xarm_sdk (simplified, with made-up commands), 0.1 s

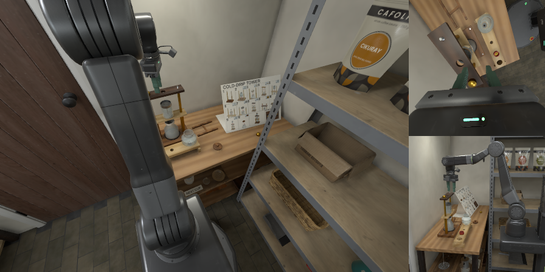R 559 -123 1099, 0 0 -100, -92 40 0, 42. Base. Camera -97 -34 1458, 62 -29 -73, -43 -90 0
arm.set_servo_cartesian([558.7, -122.5, 1098.5, -179.8, 0.0, -113.4])
arm.set_gripper_position(322)
base.move(0.0, 0.0, 0.0)

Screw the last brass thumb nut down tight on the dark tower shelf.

arm.set_servo_cartesian([526.5, -173.9, 1079.0, -179.8, 0.0, -95.7])
base.move(0.0, 0.2, 0.0)
